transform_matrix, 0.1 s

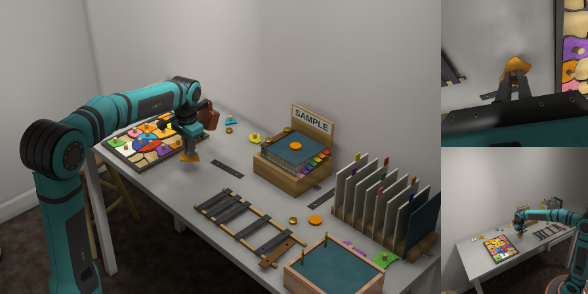R 607 161 77, 0 0 -100, 6 100 0, 13. Base. Camera -379 -1063 1212, 55 60 -58, 72 -70 -4
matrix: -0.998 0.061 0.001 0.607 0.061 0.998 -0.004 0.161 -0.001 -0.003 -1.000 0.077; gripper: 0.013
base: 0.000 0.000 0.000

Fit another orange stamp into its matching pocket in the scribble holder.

matrix: -0.883 0.469 0.000 0.592 0.469 0.883 0.000 0.212 0.000 0.000 -1.000 0.078; gripper: 0.000
